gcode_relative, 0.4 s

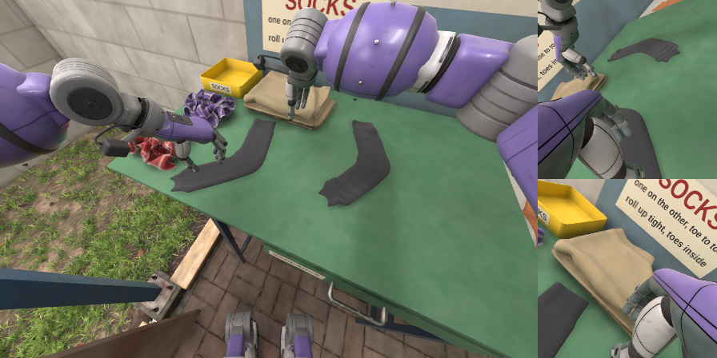R 642 -70 923, 0 0 -100, 97 -23 0, 41, tips 15 19 124, 21 75 126, 4 75 125, -12 76 122. L 453 146 908, 0 0 -100, -51 86 0, 42, tips 15 -18 125, 21 -75 125, 4 -75 125, -12 -76 121. Base. Head 0 55. Camera 177 0 1235, 57 0 -82, 0 -100 0

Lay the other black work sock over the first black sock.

T1 G91 G1 X26.8 Y60.7 Z-26.7 A0.0 B0.0 C-2.0 S41.8
T2 G91 G1 X8.4 Y54.4 Z-21.2 A0.1 B-0.1 C-2.2 S41.5
